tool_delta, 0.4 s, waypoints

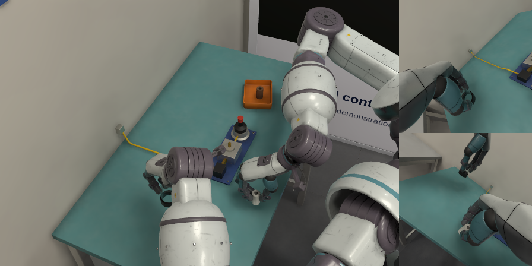R 102 1054 735, 0 100 0, -95 0 32, 15, tips 22 41 153, 30 75 154, 5 77 154. L -132 976 703, 0 100 0, 73 0 -69, 31, tips 21 -34 153, 30 -84 154, 6 -86 154. Camera 1133, -4 73 68, 100 5 0

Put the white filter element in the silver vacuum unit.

R500500473500500500485t501507498i499496499m501498499 L500500500500500500485t501478494i499512497m500509497
